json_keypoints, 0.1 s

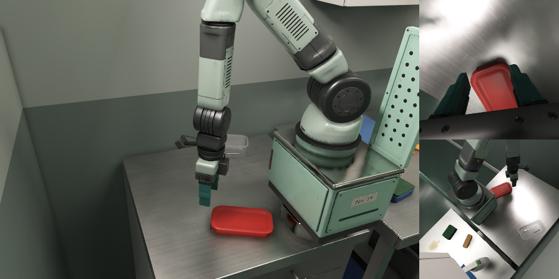R 295 -96 967, 0 1 -100, -62 -79 -1, 62. Camera 562 548 1541, -33 -80 -50, -93 36 3
{"arm": {"points": [294.5, -96.2, 1086.9, 320.4, -63.2, 967.2, 269.7, -127.8, 966.6]}}

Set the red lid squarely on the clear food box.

{"arm": {"points": [298.6, -88.9, 1067.6, 324.6, -44.5, 947.6, 271.8, -132.8, 947.6]}}
